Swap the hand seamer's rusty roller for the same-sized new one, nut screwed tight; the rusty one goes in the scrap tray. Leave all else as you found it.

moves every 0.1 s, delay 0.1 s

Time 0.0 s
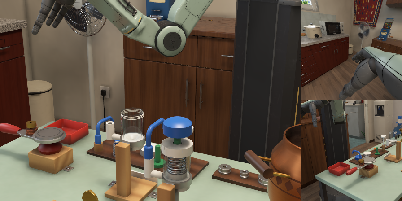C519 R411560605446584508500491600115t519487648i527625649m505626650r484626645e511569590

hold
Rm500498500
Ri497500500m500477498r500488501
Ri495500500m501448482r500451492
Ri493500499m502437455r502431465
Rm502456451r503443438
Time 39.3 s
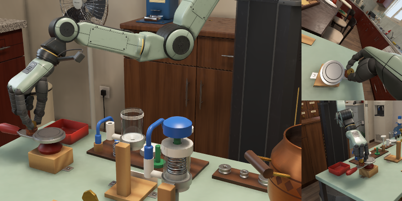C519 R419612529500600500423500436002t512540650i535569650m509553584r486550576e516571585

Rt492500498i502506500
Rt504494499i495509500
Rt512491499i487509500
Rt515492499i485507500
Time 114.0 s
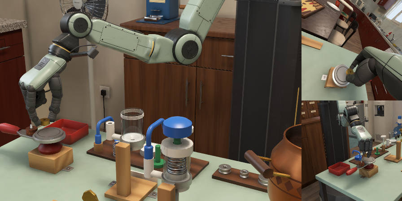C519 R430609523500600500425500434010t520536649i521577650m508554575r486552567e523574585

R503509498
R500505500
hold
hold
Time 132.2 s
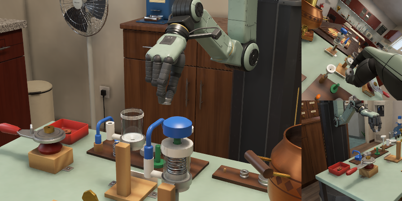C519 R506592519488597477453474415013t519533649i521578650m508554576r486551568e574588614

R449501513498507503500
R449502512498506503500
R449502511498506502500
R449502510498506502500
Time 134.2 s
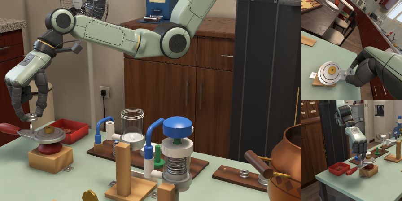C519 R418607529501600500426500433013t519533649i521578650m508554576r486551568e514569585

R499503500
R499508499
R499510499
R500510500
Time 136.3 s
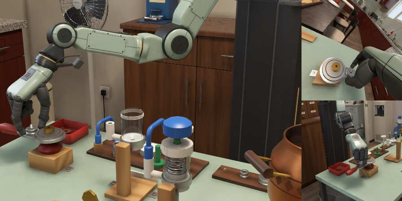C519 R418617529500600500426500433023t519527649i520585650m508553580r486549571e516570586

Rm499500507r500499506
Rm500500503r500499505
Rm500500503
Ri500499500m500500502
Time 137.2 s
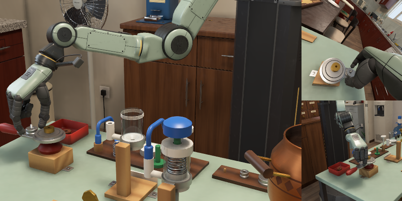C519 R418616529500600500426500433023t519527649i519586650m508552589r486548579e516570586

R503477498
R510479494
R522488488
R528497485
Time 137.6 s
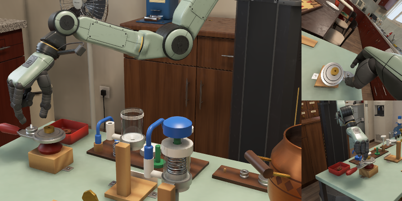C519 R421607527500600500426500433023t519527649i519586650m508552590r486548579e516570585

R526500486
R520505490
R511510495
R504512498
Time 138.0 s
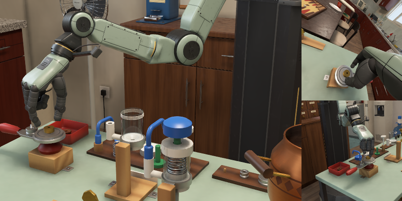C519 R432608522500600500426500433023t519527649i519586650m508552590r486548579e523574584

R501511499
R500509500
hold
hold
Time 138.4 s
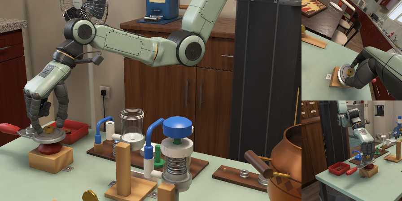C519 R432613521500600500426500433023t519527649i519586650m508552590r486548579e525575585

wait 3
Rt500504500i500496500
Rt500506500i500495500
Ri500495500
Rt500505500i501494500
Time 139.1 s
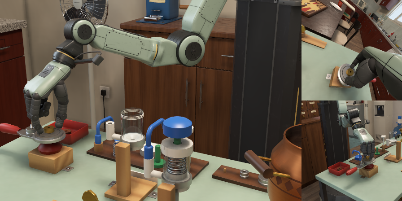C519 R432613522500600500426500433019t519530649i520583650m508552590r486548579e525575585

Rt500505500i501494500
Rt500505500i501494500
Rt500501499i500498499
Rt501505498i501494498m500500499r500500499
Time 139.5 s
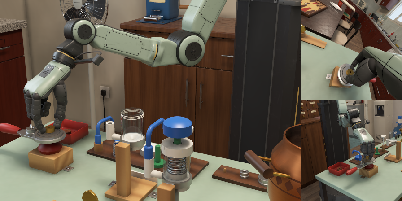C519 R432613522500600500426500433011t519534649i521578651m508552590r486548579e525575585

Rt501510497i501490497m500499496r500500496
Rt501513497i501488497
Ri502488497m500500496r500500496
Rm500500496r500500497
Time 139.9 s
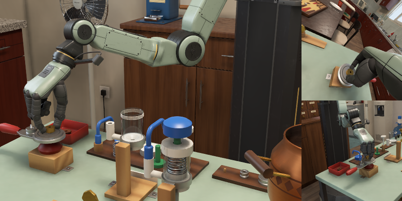C519 R432613522500600500426500433010t520535648i521576650m508552586r486548576e525575585

Rm500500496r500501497
Rm500500496r500501497
hold
R500497500m500500496r500501497
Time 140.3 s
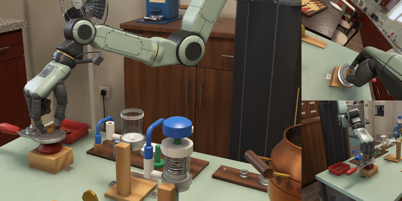C519 R432613522500600500426500433010t519535648i521576650m508552582r486549572e525575585

R500491500
R497487502500498500500
R491488505500495500500m500501498r500501498
R486492507500492500500
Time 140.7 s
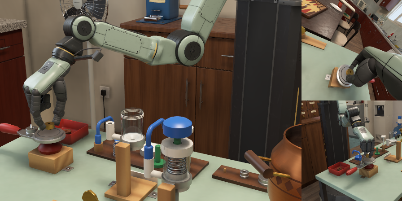C519 R432610522500600500427500432010t519535648i521576650m508552578r486550569e524575585

R482497510500490500500
R481500511500490500500
R481500511500490500500
R484500509500491500500
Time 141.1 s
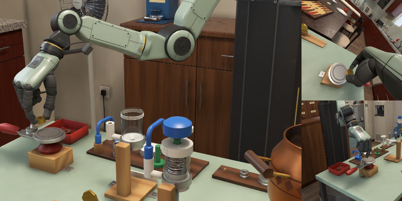C519 R424608526500600500437500423010t519535648i521576650m508553576r486551568e516571585

R488500507499493500500
R493500504499496500500
hold
hold
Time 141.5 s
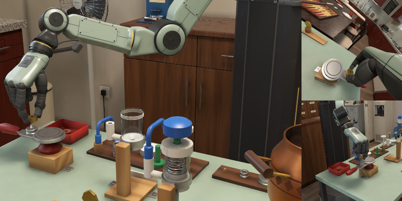C519 R418608529500600499445500416010t519535648i521576650m508553576r486551567e510567587

hold
hold
R500503500
R500506500
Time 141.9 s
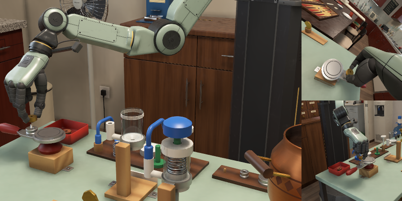C519 R419608529500600499445500416010t519535648i521576650m508553576r486551567e510567587

R500508500
R500508500
hold
Rt502512497i501489497m500501499r500501500
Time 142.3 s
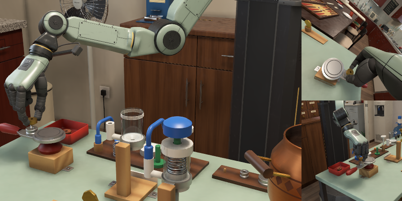C519 R418610529500600499445499416010t519535648i521576650m508553576r486551567e510567587

R500505500
hold
hold
R500502500
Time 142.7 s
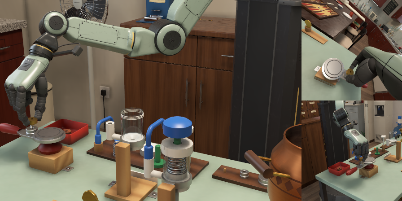C519 R419610529500600499445499416011t520535648i521576650m508554575r486552567e510567587

R500499500
R499498500
R499497500
R499497500
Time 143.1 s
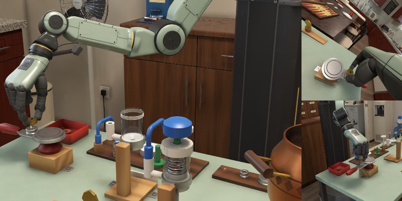C519 R418610529500600499445499416011t520535648i521576650m508554575r486552567e510567587

hold
R500499500
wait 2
R500500499
hold
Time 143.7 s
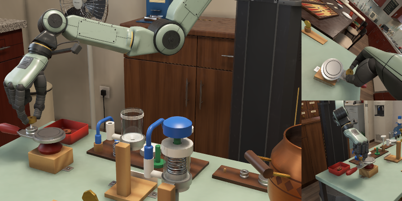C519 R418609529500600499445500416011t520535648i521576650m508554575r486552567e510567586

R499500500
hold
R500500500
hold
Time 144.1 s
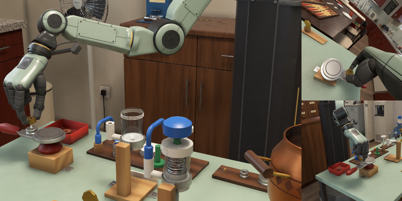C519 R418609529500600499445500416011t520535648i521576650m508554575r486552567e510567586

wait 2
R500502500
R500504500
R500505500
R500505500
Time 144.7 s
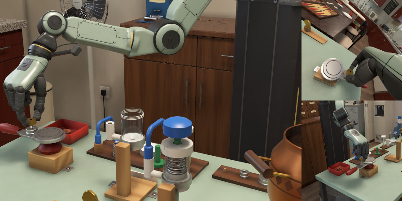C519 R418610528500600499445499416011t520535648i521576650m508554575r486552567e510567586

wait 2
Rt500509498i501491498
Rt500503499i500497499
Rt500499500i500501500
hold
Rt500499500
Rt500499500i500501500
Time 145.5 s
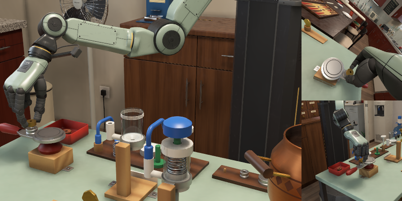C519 R418611528500600499445499416014t520533649i521578650m508554575r486552567e510567586

Rt500497500i499503500
Rt500496500i499504500
Rt500497500m500499503r500499502
Rm500498508r500497507
Rm500498509r500497508
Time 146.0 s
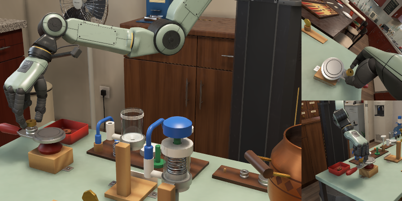C519 R418611529500600499445500416019t520530649i520582650m508553577r486551569e510567586

Rm500500507r500498508
R500500500m499501506
R500502501m499500503r500500503
R501504501m500500503
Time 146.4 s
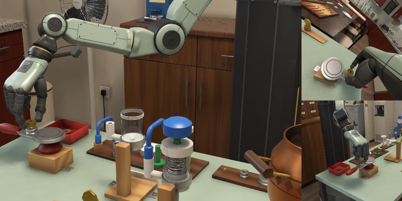C519 R418611529500600499445499416019t520530648i520583650m508552587r486548578e510567586

Rr500500501
hold
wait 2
Rt500501500i500497500
Rt500504500i501494500
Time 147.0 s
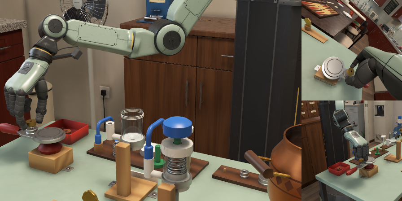C519 R418612529500600499445500416018t520530648i520583650m508552589r486548579e510567587

Ri501494500
Rt500504500i501494500
Rt500504500i500500499
Ri500500499
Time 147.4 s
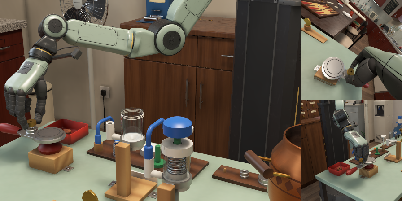C519 R418612529500600499445499416012t520534649i521578651m508552589r486548579e510567587

Rt500501500i501495499
Rt500504499i501489499m500500499r500500499
Rt501509498i502485497m500500496r500500496
Rt501511497i502484496
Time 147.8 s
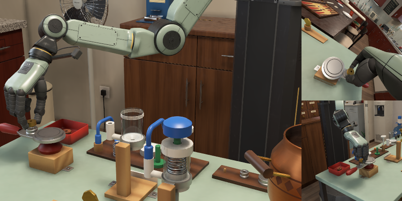C519 R418612529500600499445499416010t520535649i521577651m508552588r486548579e510567587

Rm500500496r500500496
Ri502486496m500500496r500500497
Rm500500496r500501497
Rm500500496r500501497
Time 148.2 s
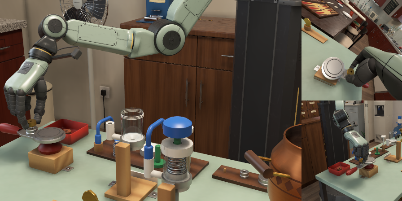C519 R418612529500600499445499416010t520536648i521577651m508553583r486549573e510567587

hold
Rm500500496r500501497
hold
hold
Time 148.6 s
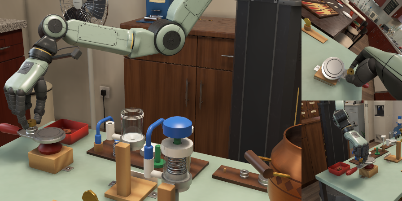C519 R418612529500600499445499416010t520536648i521577651m509553578r486550570e510567587

Rm500501498r500501498
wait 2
Rt501507498i501493498m500499502r500499502
Rt500496500i500504500m500499504r500499503
Rt498495500i502504500m500499504r500499504
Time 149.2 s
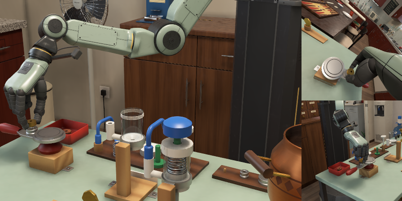C519 R418612529500600499445499416010t520536648i521577651m509553577r486550569e510567587

R500500501t492497500i508502500m500500503
Rt486503500i513497500m500500503r500500503
Rt484508500i515493500
Rt490509500i510491500m500500502r500500502
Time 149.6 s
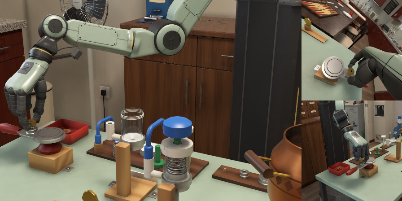C519 R418613529500600499445500416012t508534648i532578651m509552582r486550573e510567587

Rt499510500i502491499
Rt507512499i494488497m500500501
Rt510513498i492487496m500500501r500500501
Rt512507499i494490497m500500501
